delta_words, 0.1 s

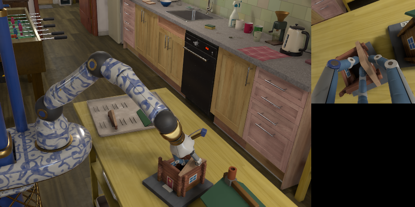R 163 741 939, 45 84 31, -21 44 -87, 24, tips 0 -19 145, 20 11 147, -16 7 145. Base. Camera 900, 2 47 88, 100 -4 0

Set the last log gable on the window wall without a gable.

R up 1 open 4t500498501i500500499m498503501 B500500500
